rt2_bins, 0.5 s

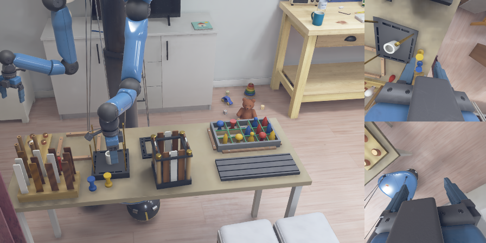R 312 -410 161, 8 -7 -99, 0 -100 7, 94. L 596 288 181, -1 0 -100, 86 51 0, 49. Base. Camera 1649 875 1226, -78 -22 -59, -28 96 1

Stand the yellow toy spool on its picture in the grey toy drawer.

0 128 128 128 128 128 128 0 130 98 65 127 129 126 122 128 128 128
